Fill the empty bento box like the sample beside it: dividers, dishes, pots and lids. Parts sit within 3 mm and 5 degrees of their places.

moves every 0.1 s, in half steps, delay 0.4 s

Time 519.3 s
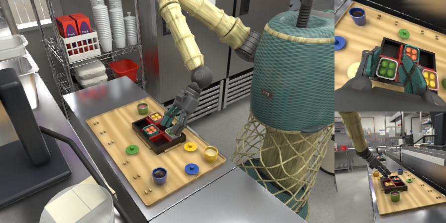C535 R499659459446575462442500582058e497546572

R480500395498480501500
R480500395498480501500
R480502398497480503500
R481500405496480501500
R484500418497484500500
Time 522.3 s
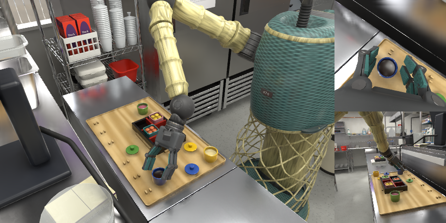C535 R487667408460573445419499558056e493558538

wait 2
R500480500
R500458503
R502432511500496500500
R502424527500492500500
R499446559500484500500
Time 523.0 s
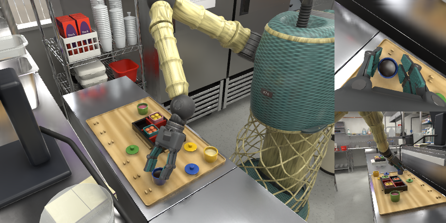C535 R487667408460573445419499558052e493558539

R495474589500476500500
R494494606500472500500e495492624
R496500607500470500500e502492621
R499500602500470500500
R499500594502474499500
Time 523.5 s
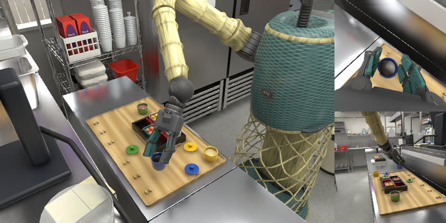C535 R487652417465573441414499551052e496549557

R499506581502478499500
R499510562501482502500
R499516541501488502500
R498520525502494499500
R499516511502498499500
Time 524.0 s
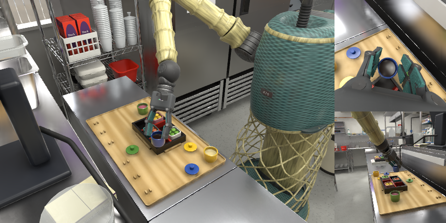C535 R486652444481573434404500527052e499546585

R500508503
R501502502
hold
hold
hold
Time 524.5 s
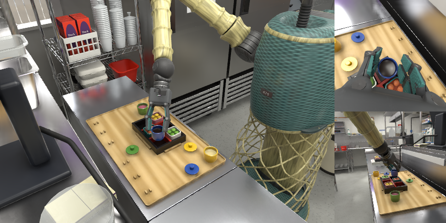C535 R486656453487573433402499519052e499546590

hold
R503506497
R506512498500498500500
R506514498
R506514498
R504518499
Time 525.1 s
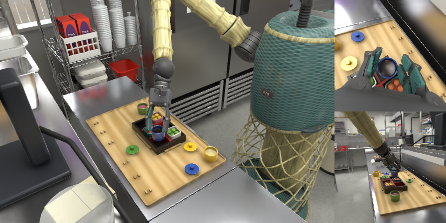C535 R486656453486573433402499519052e499546590

R501522502
R498526501
R500526500
R502520499
R502514499
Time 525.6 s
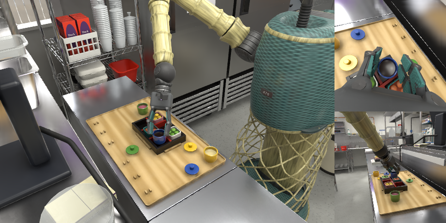C535 R487661452487573433402499518052e495552590

hold
hold
R502504499502500499510
R502504499502500499506
hold
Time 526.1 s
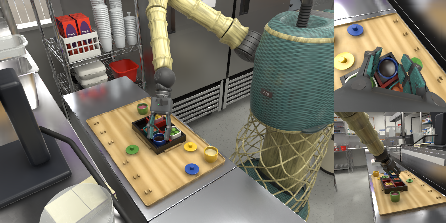C535 R487666452487573433402499518052e492557591

hold
hold
hold
R500480500
R506462498
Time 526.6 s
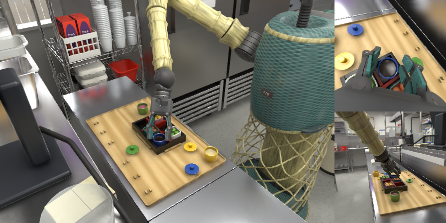C535 R487666452487573433402500518058e492557590

R532458488501504502500
R560466477503510500517
R576480468503514500500
R588494463504514499500
R593502461503514497500
R593502461503514497500
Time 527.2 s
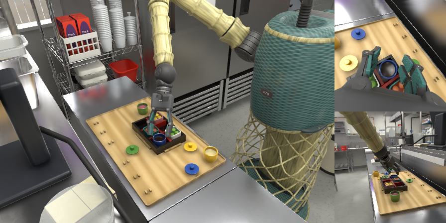C535 R492659451486574434402499520058e495551589

R593502464504514499500
R590502464503512500500
R586504465502512499500
R574502470502512499500
R554502479502508499500
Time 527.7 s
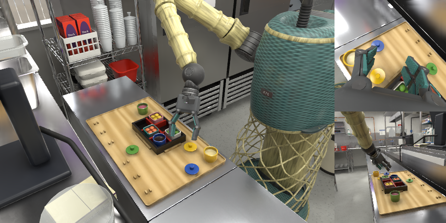C535 R515658441478576439406500534075e494550569

R536502487502504499500
R516502494
R504502499
hold
hold
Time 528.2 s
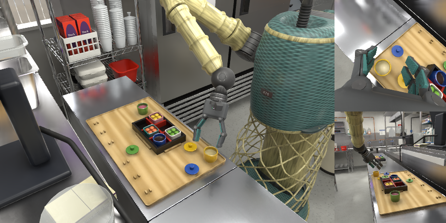C535 R534658433472577443410499543075e498547550

hold
hold
hold
hold
R499512498501500502492
R496526498
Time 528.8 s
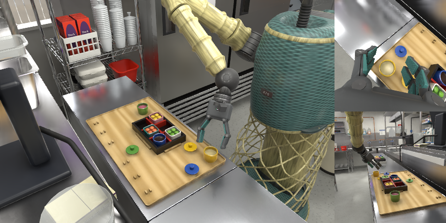C535 R535658433472577443410500543075e498547550

R496530498
R496526498
R500524500
R500520500
R500512500
hold
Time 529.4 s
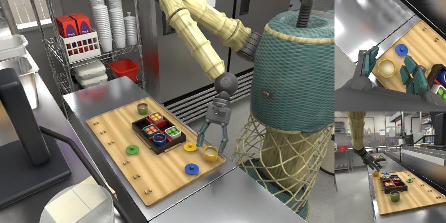C535 R534664432472578444410499543067e496551547

hold
R502500499500500500481
hold
hold
hold
hold
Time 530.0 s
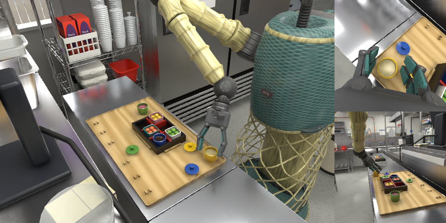C535 R534667433472577443410499543067e494553545

R500500500500500500493
R500500500500500500504
hold
hold
hold
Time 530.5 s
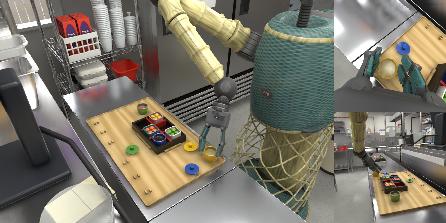C535 R534667432472577443410499543052e494553545

hold
R501478502
R500454503
R491432511
R477424523500496500500
R453448544500492500500
R430476566500488500500
R420496575499486498500
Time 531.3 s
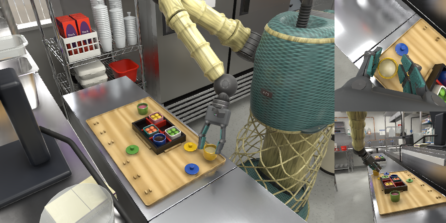C535 R534661433472577443410499543052e498547551

R418498577499486498500
R421498574500488500500
R423498573501488502500
R421500574501488502500
R423500573501488502500
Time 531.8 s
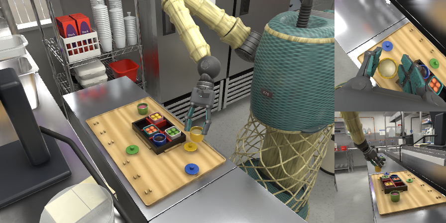C535 R518652448478577440406500534052e496549584

R436502561501490502500
R452506545501492502500
R465514530501494502500
R477518520500496500500
R489514509
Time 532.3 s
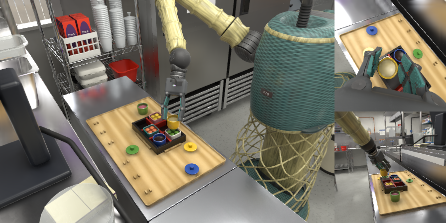C535 R497652468485577438403500523052e500555613

hold
hold
hold
R502500499
hold
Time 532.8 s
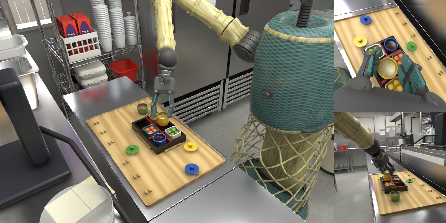C535 R490656475488577438402500519052e500560619

hold
hold
R503506500
R506512500
R506516500503500500500
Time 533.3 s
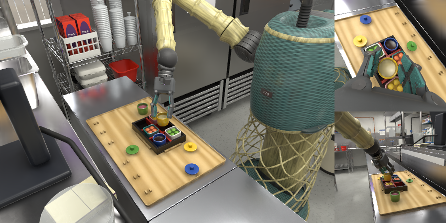C535 R491656474488577438402500519052e500560619

R506518500
R504520499
R503522500
R500526500
R500526500
R502522499
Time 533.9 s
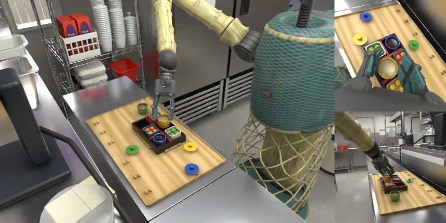C535 R492660475488578439402499519052e498560617

R502514499
hold
hold
R500504500500500500510
R500504500500500500506
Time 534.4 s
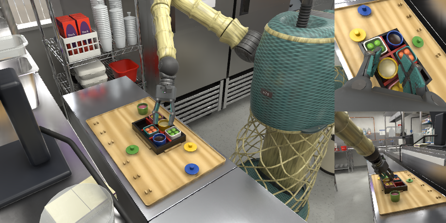C535 R492666475488578439402499519052e496563615

hold
hold
hold
hold
R502478499
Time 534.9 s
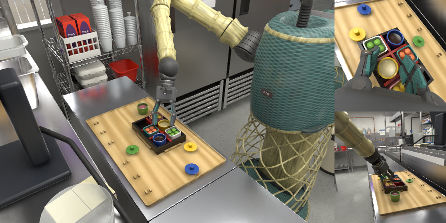C535 R492667475488578438402499519058e495564615

R498458501500502500500
R489456518500512500500
R475468535500526500517
R466482546500534500500
R464492550498536501500
R464498550500538503500
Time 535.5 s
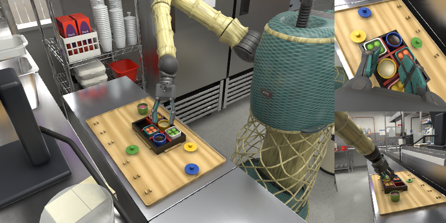C535 R491661475487578439402499521058e499561618

R464498550501538502500
R464500550500540500500
R464502550500540500500
R463502551501538502500e504524529
R463502551501538502500e504522523
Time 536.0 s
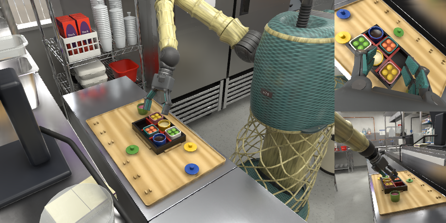C535 R481657489465577447415499553075e502566630

R464502553500538500500e506514516
R465500552500540500500e505508514
R467498547501536502500
R470500542501532502500
R477500531501524502500
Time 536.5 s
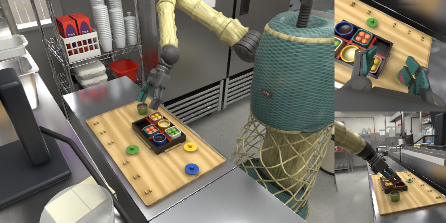C535 R472658502450577460437500577075e504572638

R486500520501516502500
R494502508501508502500
hold
hold
hold
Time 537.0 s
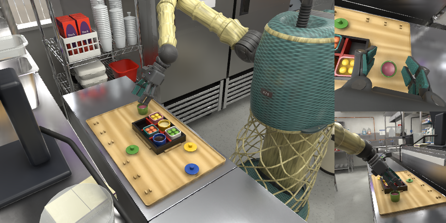C535 R464658513441576475460500592075e505573640

hold
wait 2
R503514500499500498492
R503528500
R502532499500502500500
R502530499
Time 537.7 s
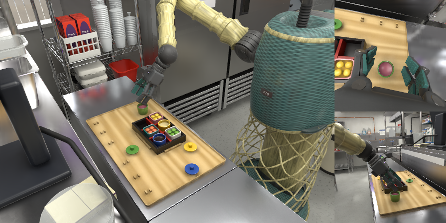C535 R464658514440576476462499593075e505573640

R502526499
R501522502
R500512500
R502504499
hold
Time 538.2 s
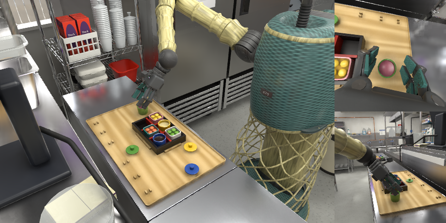C535 R464665513440576477463500593067e502575638

R502498499500500500481
R500500500
hold
R500502500500500500493
hold
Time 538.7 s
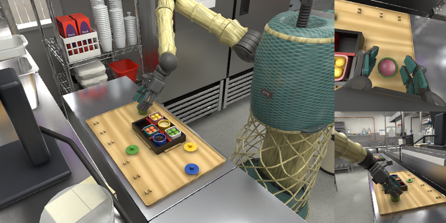C535 R464667514440576477463500593067e501576637

hold
R500502500500500500504
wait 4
R500482500
R502458499
R504434489500504500500
R504426478500510500500
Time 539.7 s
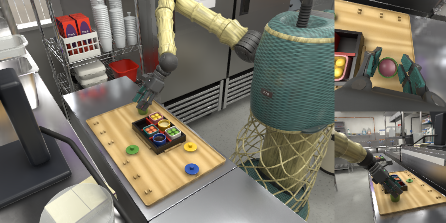C535 R464667514440576476463500593052e501576637

R506446455502522499500
R507474435503532500500
R508494424501536502500
R511500424500536500500
R510502430500534500500
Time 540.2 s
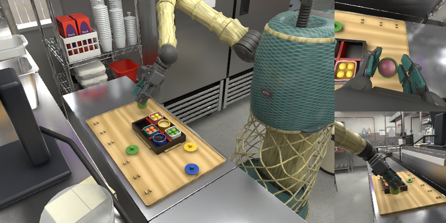C535 R464654511439576479468500595052e503565631

R510502433498532501500
R508506437498530501500
R508510448500526500500
R505514466500518500500
R503516482500508500500
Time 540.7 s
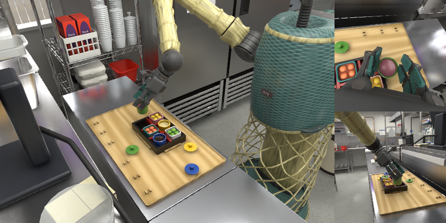C535 R467653490435576503504500600052e497549592

R502512493
R502506499500502500500
hold
hold
hold
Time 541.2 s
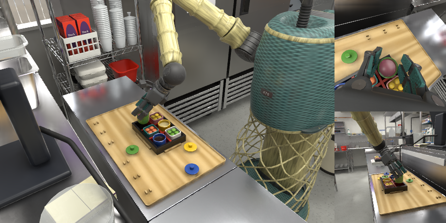C535 R467656482437576512518499598052e495549576

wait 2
R500506500
R497514503
R497520503
R498522501
R502526499
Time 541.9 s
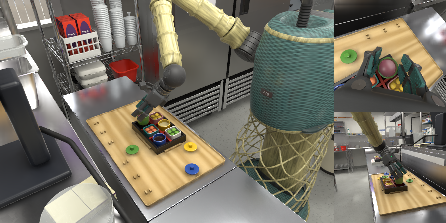C535 R467657482437576513519499598052e495549575

R502528499
R500522500
R500514500
R501506502
hold
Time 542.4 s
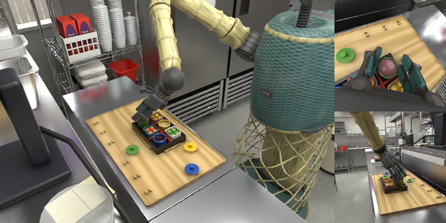C535 R467663482437576513519499598052e493552573

hold
R500502500500500500500
R500502500500500500510
R500502500500500500506
hold
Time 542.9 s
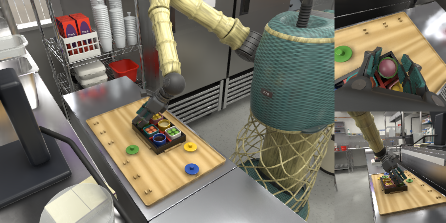C535 R467665482436576513519500598052e492553572

hold
hold
hold
R502476499
R508458493500496500500
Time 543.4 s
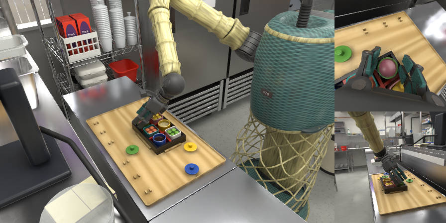C535 R467666482437576513519500598058e492553572

R536460477500488500500e511484506
R562476459500478500488e509486486
R582492445500470500500
R594500437502466499500
R598502436500466497500
R595502436500466497500
